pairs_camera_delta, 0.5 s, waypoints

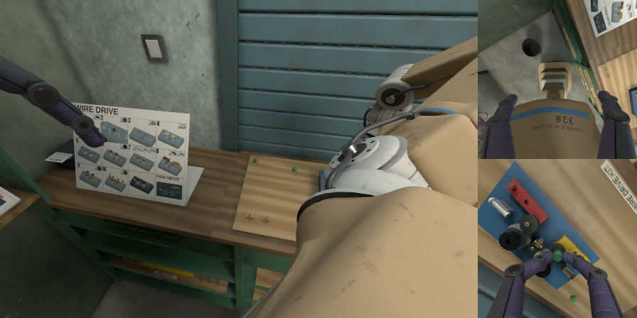R 357 72 618, 0 76 65, -87 31 -37, 10, tips 0 -13 145, 0 14 146. L -189 15 147, 0 76 64, 58 -52 62, 126, tips 0 75 146, 0 -74 147. Base. Head -54 40. Camera 543, 0 -76 -65

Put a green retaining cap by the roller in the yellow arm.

R: position x=+0 y=+0 z=-1 grip=+8 thumb thumb_x=+0 thumb_y=-5 thumb_z=+0 index index_x=+0 index_y=+3 index_z=+0 | L: position x=+0 y=+0 z=+0 | base forward=+0 left=+0 turn_left=+0.0 | head pan=+0.1 tilt=+0.0
